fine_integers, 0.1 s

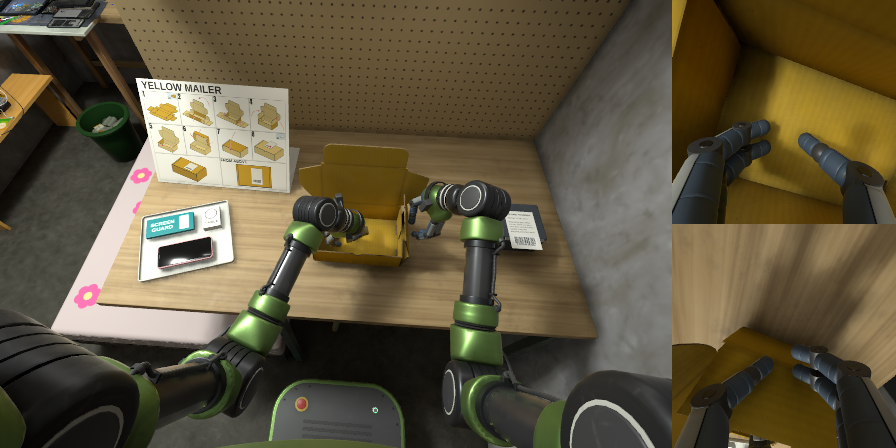R 548 -171 93, 1 23 -97, -89 -44 -11, 18, tips 0 -20 146, 12 16 147, -12 16 147. L 539 10 22, 21 1 -98, 23 -97 4, 28, tips 0 24 146, 12 -23 147, -12 -21 146. Base. Camera 95 5 830, 52 4 -85, 7 -100 0
54849,-17087,9335,-25061,15295,1618,1830,0,-1951,14614,1152,1611,14686,-1152,1568,14675,53853,1030,2201,30906,3589,3238,2835,0,2379,14574,1152,-2272,14676,-1151,-2060,14564,0,0,0

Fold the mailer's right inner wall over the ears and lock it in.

55165,-13487,9900,-26375,13145,1336,1770,0,-1877,14631,1152,1646,14647,-1152,1611,14653,53622,1038,174,30730,3575,3255,3552,0,2391,14600,1152,-2190,14677,-1151,-3609,15265,2,24,-1
